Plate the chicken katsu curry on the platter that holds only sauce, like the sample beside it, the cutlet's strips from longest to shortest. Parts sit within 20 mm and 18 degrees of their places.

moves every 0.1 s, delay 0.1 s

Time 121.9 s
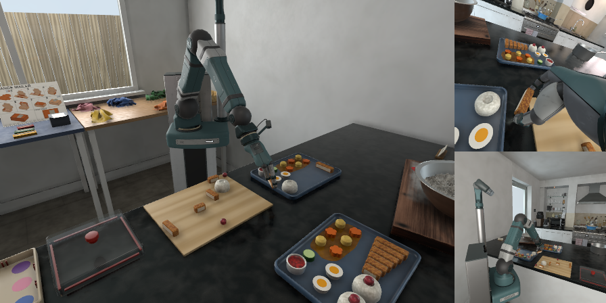C525 R544610438534594506517500401043t515506624i515585625m507543569e479506518

R557501539500486501500
R557500539500486501500
R557501540500486501500
R557501540499486501500
R557501540499486501500
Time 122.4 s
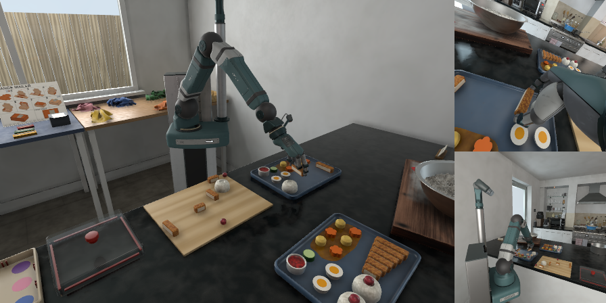C525 R572611458530595513541500409043t515506624i515585625m507543569e489508522

R556501540500487501500
R551501536500489500500
R542500530500491500500
R528500521500494500500
R513500511
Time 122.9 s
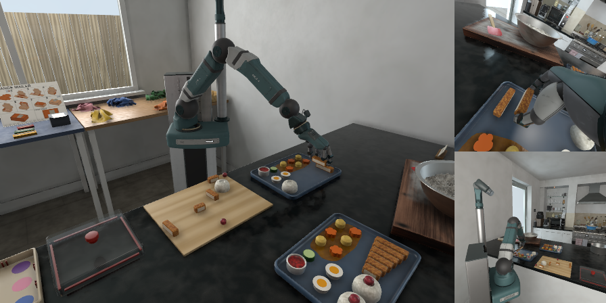C525 R598612476524595519559501419043t515506624i515585625m507543569e502514526

R504500504500499499500
hold
hold
R500509500
R499518500
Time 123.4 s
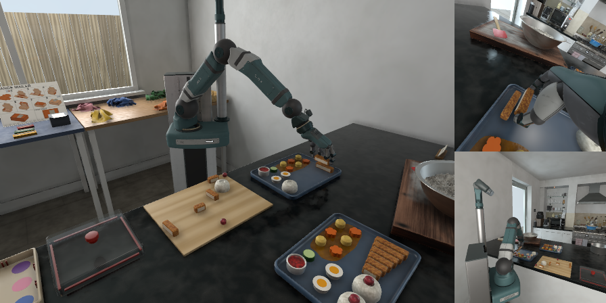C525 R599613477525595518560500420043t515506624i515585625m507543569e503515526

R499524500
R500522500
R500515500
R500507500
hold
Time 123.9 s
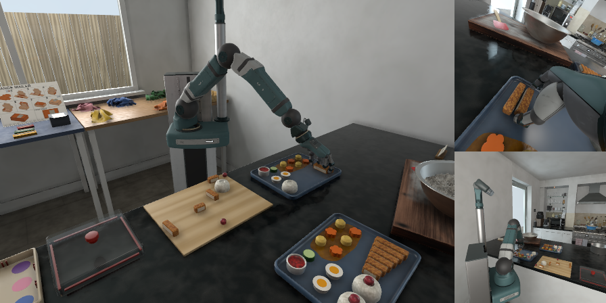C525 R599622477525595519560500420043t515506624i515585625m507543569e506518524

R499500500
hold
Rt499504500i501495500
Rt499503500i500496500
Rt500501500i500499500
